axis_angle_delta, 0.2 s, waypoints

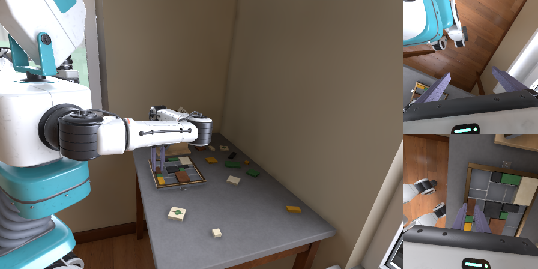R 457 -87 38, 0 0 -100, 81 -59 0, 23. L 260 240 272, 0 0 -100, 0 100 0, 128. Base. Camera -201 -698 548, 80 48 -35, 54 -84 9

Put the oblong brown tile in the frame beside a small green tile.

right position: 0.1 0.0 -0.6; rotation: -0.04 0.07 -1.00 0.5; gripper: 3.3
base: 0.0 0.0 0.0
